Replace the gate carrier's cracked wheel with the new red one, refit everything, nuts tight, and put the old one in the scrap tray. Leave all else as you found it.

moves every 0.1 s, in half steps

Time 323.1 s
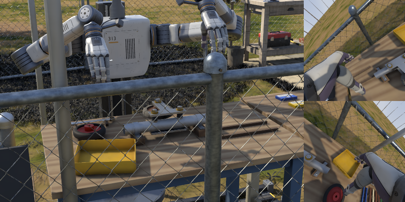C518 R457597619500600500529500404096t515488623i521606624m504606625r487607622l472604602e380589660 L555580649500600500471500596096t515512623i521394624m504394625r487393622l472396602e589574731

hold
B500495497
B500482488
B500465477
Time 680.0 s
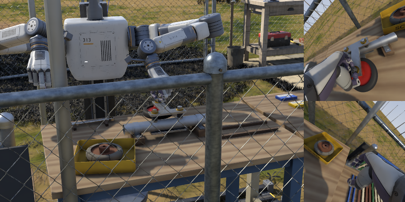C518 R409605608500600500517500401045t515517624i524576626m506577625r490540566l479539559e333577670 L506636661498600500434499575010t517472606i518435607m506457574r490460566l478461560e565570719

L498500502502366498500e412472386
L496500502504368498500e407452406
L496500502504372498500e404434427
L498498500502410498500e432440459
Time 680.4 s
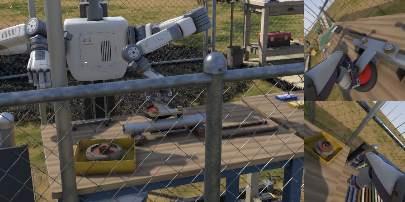C518 R409605607500600500517500401045t515517624i524576626m506577625r490540566l479539559e333578670 L506636661500600500400500501010t517472606i518435607m506457574r490460566l478461560e549561701

hold
L502500502500490500500
L502500502
L500500500
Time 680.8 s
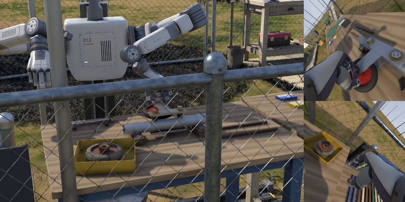C518 R409605608500600500517500401045t515517624i524576626m506577625r490540566l479539559e333578670 L506636661500600500400500491010t517472606i518435607m506457574r490460566l478461560e544558699

hold
hold
L500500500500498500500t500495500i500504500
L500500500500496500500
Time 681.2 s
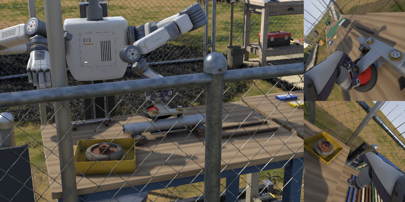C518 R409605608500600500517500401045t515517624i524576626m506577625r490540566l479539559e333578670 L506636661500600500400500490008t517470606i518436607m506457574r490460566l478461560e544558699

L500500500i500504500
Lt500502500i500505500
L502500500500506500500i500501500
L502500500500518500500t501500499i501502499l501500499
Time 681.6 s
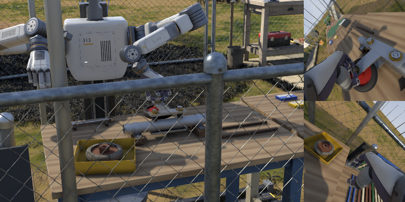C518 R409605607500600500517500401045t515517624i524576626m506577625r490540566l479539559e333578670 L506636661500600500401500490007t517470607i518439608m506457574r490460566l478461560e544558699

L502502500500558502500t501495498i501504497m500500498r500500497l501499498
L502500500500600500500t501493497i501506497m501500497l501499497e544492548
L502500500500628500500r500500497
L504500500500634500500t500494498i501507498m500500497r500500497l501500498e579506594
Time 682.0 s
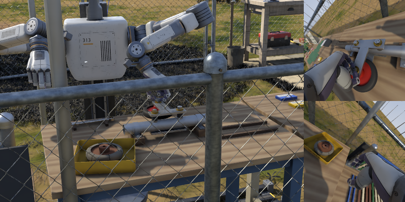C518 R409605608500600500517500401045t515517624i524576626m506577625r490540566l479539559e333577670 L506636661500600500415500553005t518468606i518440607m507457571r490460563l479460557e552557707

L502500498500634500500m500500497l501500498
L502500498500632500500m500500497r500500497l500500498e584534622
L502500498498624500500t500494497m500500497r500500497l500500498
L502500500498612502500
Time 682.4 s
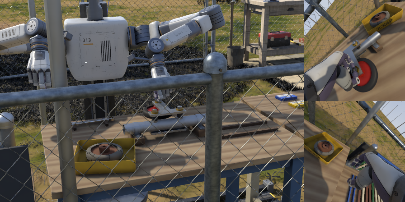C518 R409605608500600500517500401045t515517624i524576626m506577625r490540566l479539559e333578670 L506636660501600501484500599004t518468606i518440608m506457567r490460559l479460554e567562728

L502500498498600502500m500500497r500499497l500499498e536530580
L500502498500588502500
L500502498500580502500
L500500498500578502500i501507496m500499498r500499499l500499498e511530517
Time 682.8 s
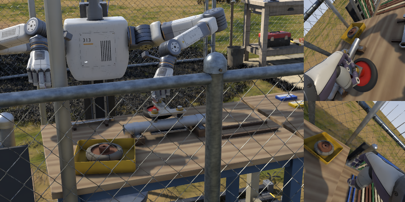C518 R409605608500600500517500401045t515517624i524576626m506577625r490540566l479539559e333578670 L506636660500600500536499593004t518467606i518440608m506457565r490459557l478459552e572567739

L500500498500576502500e512544507
L500500498498578500500e510554496
L500500498498580500500m500499499r500499499e505556482
L500500498500586500500
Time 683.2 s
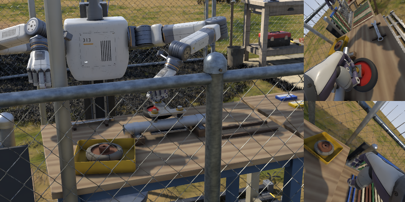C518 R409605608500600500517500401045t515517624i524576626m506577625r490540566l479539559e333578670 L506636660500600500577500564005t518468606i518440608m506456563r490458556l478459551e574576739

L500502498500596500500
L498500498500606500500
L498500500500618500500
L498500500500628500500e455506398
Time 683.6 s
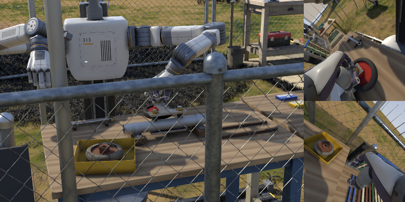C518 R409605608500600500517500401045t515517624i524576626m506577625r490540566l479539559e333577670 L505636660500600500600500491005t518467606i518439608m506455563r490458556l478459551e570580726

L498502500500632500500
L498500500500634500500e437496397
L498500502500636500500
L498500502500636498500e432488415
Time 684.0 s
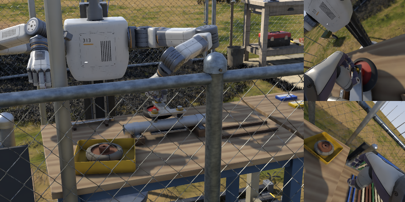C518 R409605607500600500517500401045t515517624i524576626m506577625r490540566l479539559e333578670 L505636660499600500556501417005t518467606i518440608m506455563r490458556l478459551e559580707

L498500502500634498500e432472427
L498500502500628498500e437446445
L500500502500586498500
Le479472487
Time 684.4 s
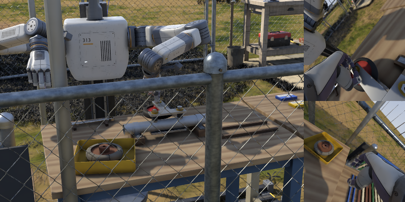C518 R409606608500600500517500401045t515517624i524576626m506577625r490540566l479539559e333577670 L504636661499600501490500400006t521468606i518439608m506455563r490458556l478459551e548574697

L502500500500508498500
Lt496494497r499499500
hold
Lt499497498i501504498
L500500500t501500500i500501500r501501500
Lt501502500i500498500
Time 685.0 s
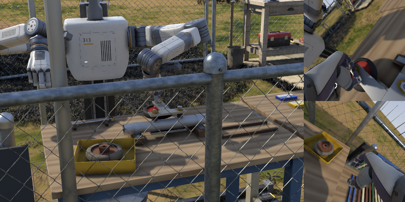C518 R409605608500600500517500401045t515517624i524576626m506577625r490540566l479539559e333578670 L505636661500600501489501401007t520469607i518438608m506455563r490457556l478459551e548572696

Lt500505501i499496500
hold
Lt500503500
Lt499500500i500499500m500501504r500501502l500500502
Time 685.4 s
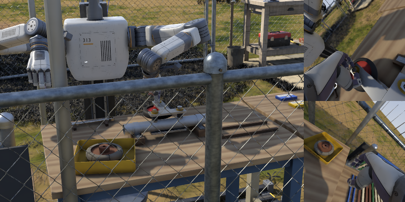C518 R409605607500600500517500401045t515517624i524576626m506577625r490540566l479539559e333578670 L505636661500600500489500401013t520473607i517434608m506455563r491458556l478459551e548572696

Lt498499499m500502507r499501506l500501503
L500492500m500501509r499501506l501502506
L500478500l500501503e500486504
L498460498500492500500t499500500m500499504r500500502e494462506
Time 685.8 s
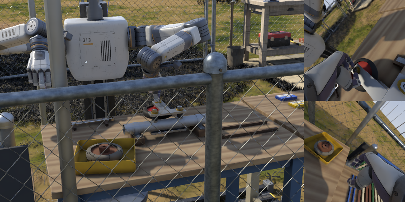C518 R409605607500600500517500401045t515517624i524576626m506577625r490540566l479539559e333578670 L505633661500600500489500401012t518472606i517434608m506457572r490459562l478460556e548572696

L492446498500474500500m500500503r500500502l500500502e496456510
L488442497500462500500r500500502e499460512
L488450497500462500500r500500502
L492468496500472500500r500500502l500500502
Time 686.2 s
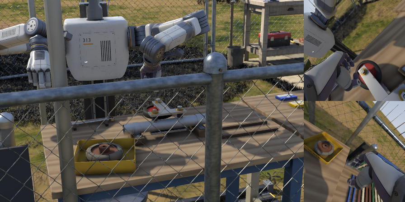C518 R409605608500600500517500401045t515517624i524576626m506577625r490540566l479539559e333578670 L503624660500600500508500400012t518472606i517434608m506457574r490459564l478460557e547564698

L496484498
Ll501500501
Ll501500501
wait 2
Lt500502504i499496505m499500504
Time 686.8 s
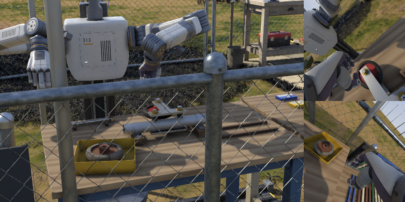C518 R409605608500600500517500401045t515517624i524576626m506577625r490540566l479539559e333578670 L502622660500600500515500401012t518472606i517434608m506457574r490459566l479460559e548564699

L500500500t500513514i500484515m499495523
Lt499527518i502471517m498472544
Lt499534512i504468510m499448544
Lt499526503i506477501m500448527
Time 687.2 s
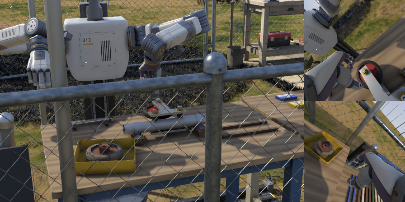C518 R409605608500600500517500401045t515517624i524576626m506577625r490540566l479539559e333578670 L502622660500600500515500401063t517497625i519405626m504433617r490459566l479460559e548564699

Lt498514499i505489498m503462508
Lt498506499m502481501
hold
hold
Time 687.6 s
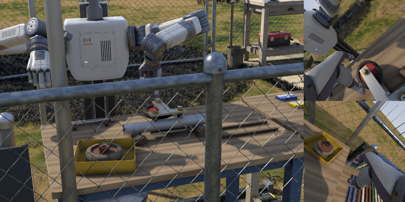C518 R409605608500600500517500401045t515517624i524576626m506577625r490540566l479539559e333578670 L502622660500600500515500401096t515512623i523394624m506394626r490459566l479460559e548564699

L496500498500466500500t500489501i500512501m500511499
L492500496500432500500e525502525
L490500496500400500500t500486500i500513500m500511499e542500544
L488498497500390500500t500489500i500511500m500512500e549498556
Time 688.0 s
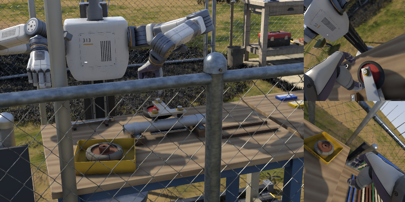C518 R409606607500600500517500401045t515517624i524576626m506577625r490540566l479539559e333578670 L501622659500600500549500413079t515500624i523407625m506405625r490459566l479460559e551564703

L486498495500382500500t500487500i500512500m500513500e555498569
L484498495500380500500t500486500i500512500m500512500e556498577
L484498495498380500500t500488500i500511500m500512500e558510583
L484498497498380500500t500490500i500512500m500512500e552506586
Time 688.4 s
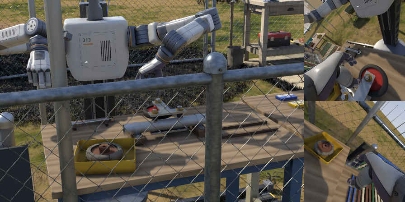C518 R409605607500600500517500401045t515517624i524576626m506577625r490540566l479539559e333578670 L498622658501600501596499473049t515485624i523421625m506420625r490459566l479460559e562564716

L486500499498382502500t500491500i500505500m500511500e540496582
L484500497498386502500t500498500i500505500m500505500e523474571
L476500497498402502500t500498500i500503500m500503500e506460550
L464498498498418500500i500502500e487442523
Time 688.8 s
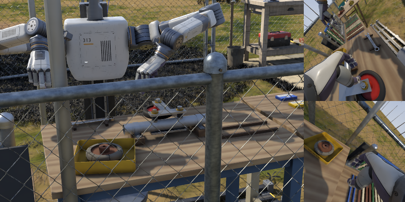C518 R409605608500600500517500401045t515517624i524576626m506577625r490540566l479539559e333578670 L494622658500600500586500551033t515478624i523430626m506430625r490459566l479460559e567560729

L456500498498428500500t499500500i500502500e468424504
L450502498500434500500t500498500i500502500m500501500
L446504501500440500500t500499500i500501500e441416473
L444502501500446500500t501496500i500502500m500501500e446442463
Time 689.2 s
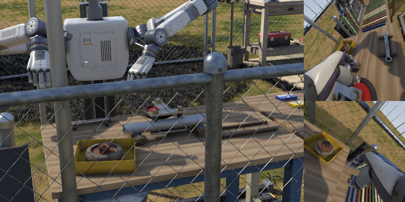C518 R409605608500600500517500401045t515517624i524576626m506577625r490540566l479539559e333578670 L486623658500600500561499579031t515477624i523432625m506431625r490459566l479460559e558545728

L442504501500448500500t500499500i500499500m500500501e456472452
L438508503500440500500t500499500e455494434
L430512503500432500500e446510411
L420516504498430502500e431522393
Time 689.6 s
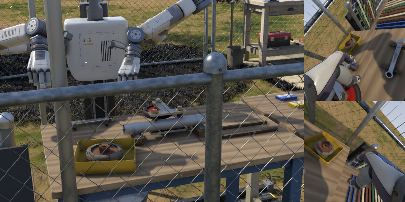C518 R409605608500600500517500401045t515517624i524576626m506577625r490540566l479539559e333578670 L472624658501600501521499598030t515476624i523431626m506431626r490459566l479460559e549542716

L402526507498440502500m500500499e402520383
L389540513500452502500e370512384
L379552520500460500500e343510392
L379560524500462500500e333518406
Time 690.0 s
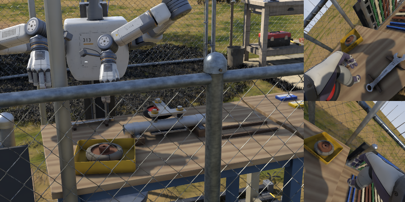C518 R409606607500600500517500401045t515517624i524576626m506577625r490540566l479539559e333577670 L451632661500600500490500599030t515476624i523431626m506431625r490459566l479460559e526545694

L385562524500466500500e338530426
L397560521500468502500e357544441
L431556513500480500500e408556456
L464548508500490500500e456560468
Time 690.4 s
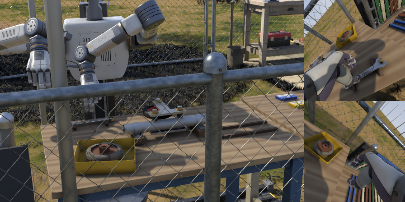C518 R409605607500600500517500401045t515517624i524576626m506577625r490540566l479539559e333577670 L434643665500600500472500596030t515476624i523431626m506431625r490459566l479460559e499553682

L490530502e489542483
hold
hold
hold
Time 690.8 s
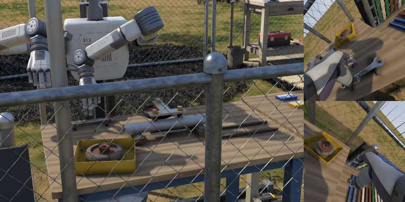C518 R409605608500600500517500401045t515517624i524576626m506577625r490540566l479539559e333578670 L433646665500600500472500596030t515476624i523431626m506431625r490459566l479460559e498558679

hold
hold
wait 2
L500516502500496500500e500528490
L498534502500492500500e499554482
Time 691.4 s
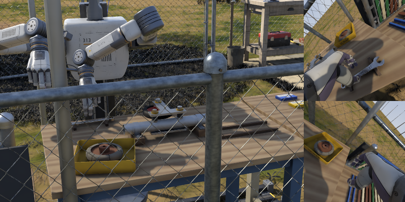C518 R409605608500600500517500401045t515517624i524576626m506577625r490540566l479539559e333578670 L433646665500600500472500596030t515476624i523431626m506431625r490459566l479460559e498559679

L498546502e505576478
L498546500500496500500e505574482
L500536500e507560488
L500528500e508546492
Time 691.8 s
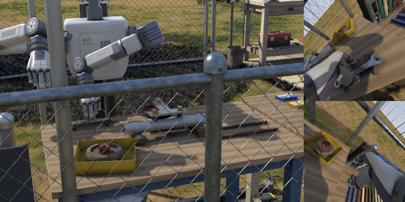C518 R409605607500600500517500401045t515517624i524576626m506577625r490540566l479539559e333577670 L433654665500600500468500595030t515476624i523431626m506431625r490459566l479460559e499572675

L500520500e506536496
L500516500e508530496
Le506520498
hold
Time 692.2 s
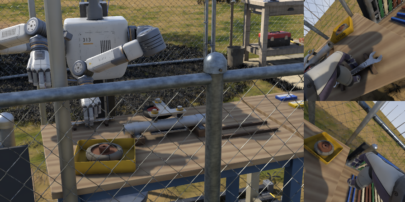C518 R409605608500600500517500401045t515517624i524576626m506577625r490540566l479539559e333577670 L433657665500600500468500595030t515476624i523431625m506431625r490459566l479460559e500578675

Li501500500
hold
hold
L500498500
L500490500
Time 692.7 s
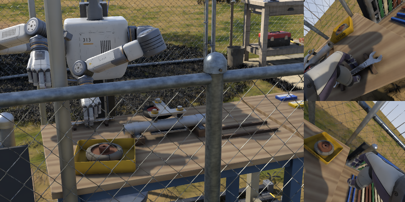C518 R409605608500600500517500401045t515517624i524576626m506577625r490540566l479539559e333577670 L433657665500600500468500595030t515475624i524431625m506431625r490459566l479460559e500579675

L500488500
hold
hold
hold
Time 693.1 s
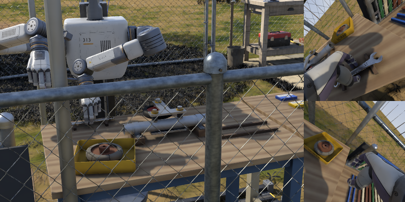C518 R409605608500600500517500401045t515517624i524576626m506577625r490540566l479539559e333577670 L433656665500600500468500595030t515476624i524431625m506431625r490459566l479460559e501578675

hold
Lt500495500i500505500m500504500
hold
Lt500495500i500505500m500504500
Lt500495500i500505500m500504500
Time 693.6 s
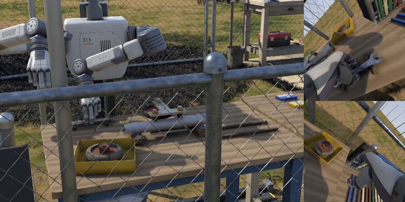C518 R409605608500600500517500401045t515517624i524576626m506577625r490540566l479539559e333577670 L433656665500600500468500595020t515471624i524436625m506435625r490459566l479460559e501578675

Li500505500m500504500
Lt500496500i500505500m500504500
Lt500501500i499501500m500504500
Lt500498499i499502499m501500500
Lt501493498i499504499m500501499
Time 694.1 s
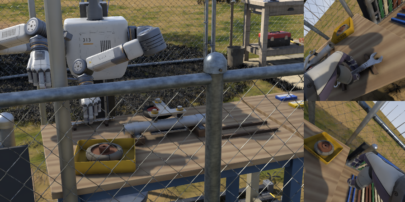C518 R409605608500600500517500401045t515517624i524576626m506577625r490540566l479539559e333577670 L433656665500600500468500595016t515470625i524439626m507439625r490459566l479460559e501578675

Lt501487496i499506498m500503498r500500497l500500497
Lt501485496i499507498m499505498
Lt501487496r500500497l501500497
Lr500500497l501499498
Lm500506498l501499498
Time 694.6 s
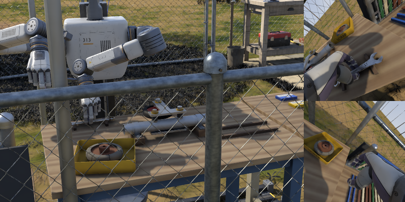C518 R409605608500600500517500401045t515517624i524576626m506577625r490540566l479539559e333577670 L433656665500600500468500595013t515467624i524439626m506438625r490459562l479460556e501578675

Lr500500497l500500498
Li499507498r500500497l500500498
hold
Lr500499497l500499498
L500498500
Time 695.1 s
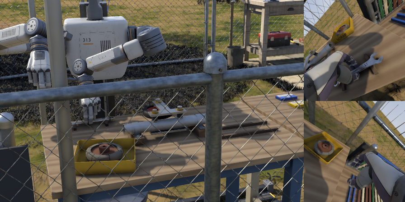C518 R409605608500600500517500401045t515517624i524576626m506577625r490540566l479539559e333577670 L433656665500600500468500595013t515467624i524439626m507439625r490459558l479459553e501578675

L500494500
L500490500r500499499l500499499
L502484498
L506472496
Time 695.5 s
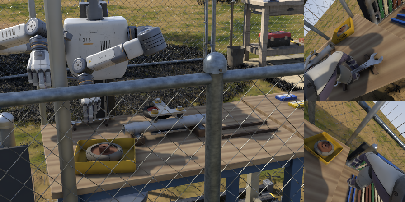C518 R409605607500600500517500401045t515517624i524576626m506577625r490540566l479539559e333577670 L433654665500600500468500595013t515467624i524439626m507439625r490458557l478458551e501577675

L512458491r499499499
L527432481500502500500e541450516
L547410470500504500500
L574402464500506500500
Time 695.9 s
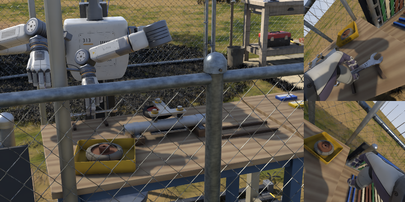C518 R409606607500600500517500401045t515517624i524576626m506577625r490540566l479539559e333578670 L436645663500600500469500595013t515467624i524439626m507439625r490457556l478458551e508569678

L599412469500508500500
L621436476500508500500e637466565
L635452483500506500500e642480579
L642464487500506500500e641492593
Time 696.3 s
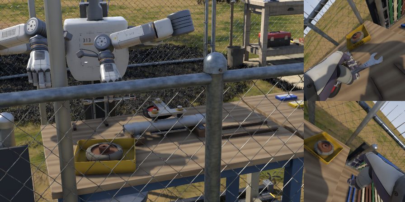C518 R409605607500600500517500401045t515517624i524576626m506577625r490540566l479539559e333578670 L456630657500600500473500596013t515467624i524439626m507439625r489457556l478458551e533562689

L642466487500506500500e633502606
L640468487500506500500e620512612
L641470485500506500500e608520619
L643478483500506500500e594530620
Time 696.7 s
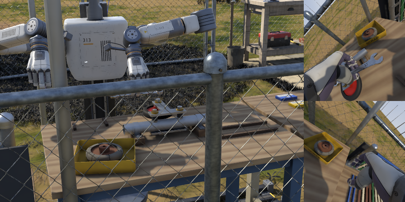C518 R409605607500600500517500401045t515517624i524576626m506577625r490540566l479539559e333577670 L486623654500600500478500597013t515467624i524439626m507439625r489457556l478458551e557563710

L645488479500506498500e580536616
L645498475500506498500e563540607
L641504473500506500500e547540594
L641506471500506500500e538538586
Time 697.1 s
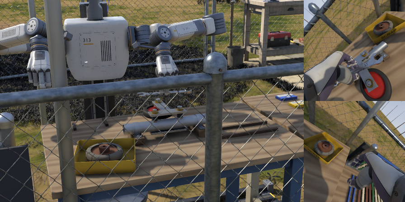C518 R409605608500600500517500401045t515517624i524576626m506577625r490540566l479539559e333578670 L514622649500600500482500598013t515467624i524439626m507439625r489457556l478458551e571571731

L641508473e525532569
L645510473498506498500e519530559
L639512473498506498500e512524543
L615516478500506498500e507516528
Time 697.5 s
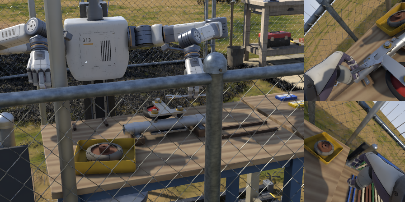C518 R409605608500600500517500401045t515517624i524576626m506577625r490540566l479539559e333578670 L541624644500600500485500599013t515467624i524439626m507439625r489457556l478458551e575577743

L585524482500504500500t502488497m499506497
L546534490
L518540495
L502528498
